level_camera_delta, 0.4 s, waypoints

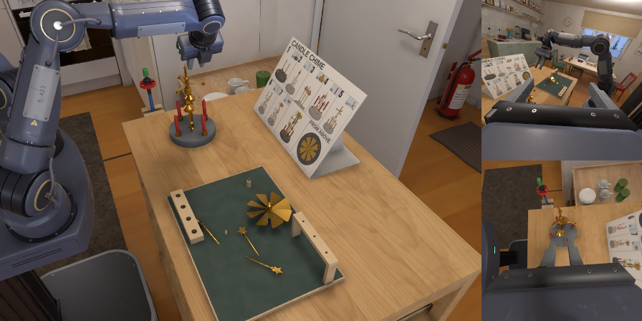R -133 502 978, -24 82 52, 90 0 43, 24. L -494 367 1133, 72 10 -69, -68 -13 -73, 110. Base. Camera 827, -1 66 75, 100 1 0

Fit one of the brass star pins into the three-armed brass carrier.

R493499508499500499500 L492501508499500499500 B498477504
